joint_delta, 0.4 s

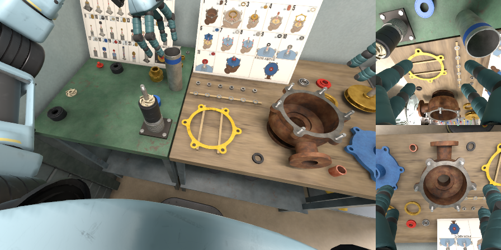R joints 137 61 -102 99 -62 115 132, 402 -300 1120, 0 0 -100, 0 100 0, 112, tips 19 -66 131, 19 66 131, -19 66 131, -19 -66 131. L joints 98 39 -70 79 107 -107 -144, 508 170 1054, -7 -28 -96, 98 -19 -1, 66, tips 19 41 131, 19 -41 131, -19 -41 131, -19 41 131. Torso joints 604. Base. Camera 121 14 1290, 52 11 -85, 21 -98 0

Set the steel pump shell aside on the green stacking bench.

R500501500501501500501500i500500500 L522336407283340504392501t500500501i500500500m500500500r500500500 B500500500
